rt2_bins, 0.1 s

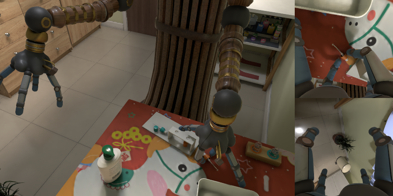R 708 -300 199, 50 -5 -87, 54 -76 35, 195, tips 0 -110 179, 110 0 179, 0 109 179, -110 0 179. L 496 345 26, 0 -1 -100, 92 -39 0, 32, tips 0 26 179, 146 0 157, 0 -26 179, -146 0 157. Base. Camera 1004 375 762, -63 -36 -69, -50 87 0

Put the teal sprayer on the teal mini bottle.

0 128 128 128 128 128 128 0 128 128 128 128 128 128 128 128 128 128 128 128 128 128 127 128 128 128 213 128 128 128 128 128 128 128 128 128 128 128 128 128 128 128
